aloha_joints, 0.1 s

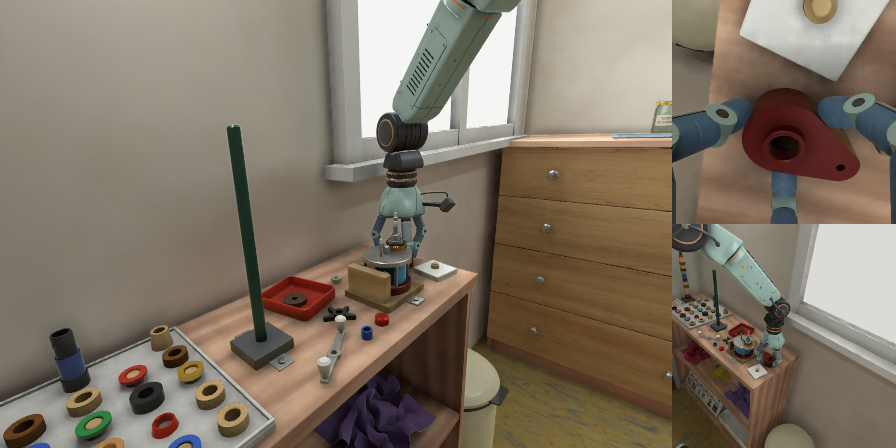R joints 36 41 88 9 43 -95, 428 -332 21, 0 0 -100, 60 80 0, 48, tips 0 -31 146, 28 16 146, -28 16 146. Torso joints 194. Base. Camera 302 323 289, 37 -89 -28, -93 -37 -5
[0.624, 0.718, 1.529, 0.155, 0.750, -1.656, 0.34, 0.000, -0.031, 0.146, 0.028, 0.016, 0.146, -0.028, 0.016, 0.146, 0.194, 0.000, 0.000, 0.000]

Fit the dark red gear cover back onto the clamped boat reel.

[0.625, 0.715, 1.530, 0.155, 0.752, -1.656, 0.23, 0.000, -0.020, 0.143, 0.015, 0.009, 0.141, -0.015, 0.009, 0.142, 0.194, 0.000, 0.000, 0.000]
